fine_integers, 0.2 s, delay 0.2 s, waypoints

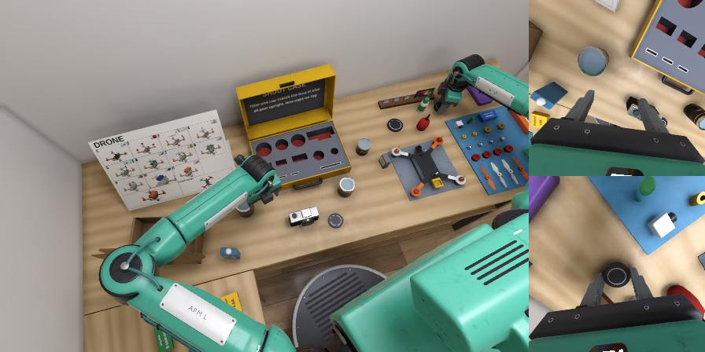R 547 -675 21, 0 0 -100, -70 71 0, 46. L 522 126 153, 1 0 -100, 0 -100 0, 77. Base. Camera 189 226 1097, 39 -14 -91, -49 -87 -8
54719,-67547,2142,-11956,29045,-8,4560,52163,12561,15258,31415,-28,82,7712,0,0,0

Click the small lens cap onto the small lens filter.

54774,-63722,9910,-11703,29113,-60,3568,52158,12565,15300,31364,-25,168,7712,30,-24,-3
